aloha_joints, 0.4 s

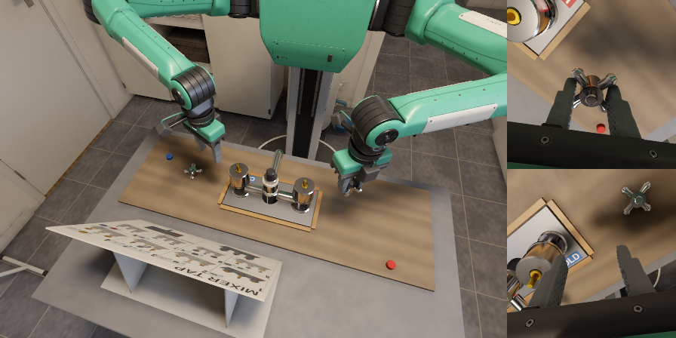R joints 108 39 -110 105 -79 78 88, 570 -175 153, 1 0 -100, -44 -90 0, 54. L joints 98 42 -96 104 -85 88 -85, 577 193 154, -1 1 -100, -56 83 1, 32. Torso joints 659. Base. Camera 993 107 730, -56 -21 -80, -30 95 -4
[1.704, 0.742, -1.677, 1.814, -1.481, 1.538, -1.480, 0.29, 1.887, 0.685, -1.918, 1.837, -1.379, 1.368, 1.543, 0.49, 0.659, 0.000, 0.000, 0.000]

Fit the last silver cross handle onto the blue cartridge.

[1.743, 0.560, -1.658, 1.740, -1.430, 1.553, -1.182, 0.20, 1.831, 0.819, -1.984, 1.866, -1.472, 1.318, 1.459, 0.49, 0.660, 0.000, 0.000, 0.000]
